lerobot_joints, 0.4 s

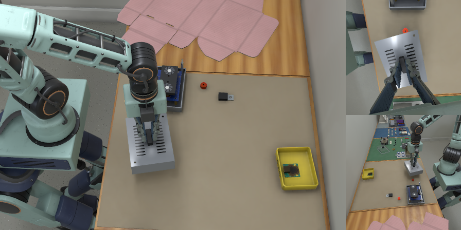R joints -54 -19 -55 135 -19 58 -91, 306 -52 119, 1 -1 -100, 98 21 0, 14. Torso joints 238. Base. Camera 417 -712 1176, -4 56 -82, 100 6 -1
{"j1.pos": -53.9, "j2.pos": -19.2, "j3.pos": -54.8, "j4.pos": 134.8, "j5.pos": -19.2, "j6.pos": 57.6, "j7.pos": -90.9, "grip.pos": 10, "t1.pos": 238.2, "forward.pos": 0.0, "left.pos": 0.0, "turn_left.pos": 0.0}

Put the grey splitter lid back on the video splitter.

{"j1.pos": -58.3, "j2.pos": -16.8, "j3.pos": -43.5, "j4.pos": 129.5, "j5.pos": -13.0, "j6.pos": 63.5, "j7.pos": -75.0, "grip.pos": 0, "t1.pos": 237.5, "forward.pos": -0.1, "left.pos": 0.0, "turn_left.pos": 0.0}
